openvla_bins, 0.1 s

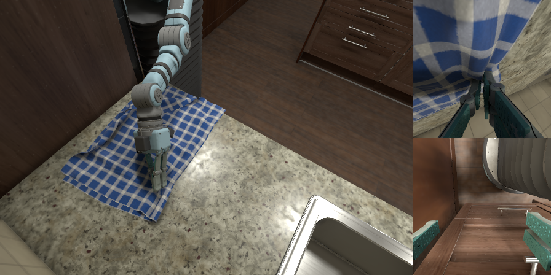R -571 -444 1191, -3 53 85, 82 49 -28, 120. L -133 122 619, 7 98 19, 88 2 -47, 3. Camera 1527, 3 -53 -85

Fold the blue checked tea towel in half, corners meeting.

128 128 128 128 128 128 255 128 127 127 128 128 128 13
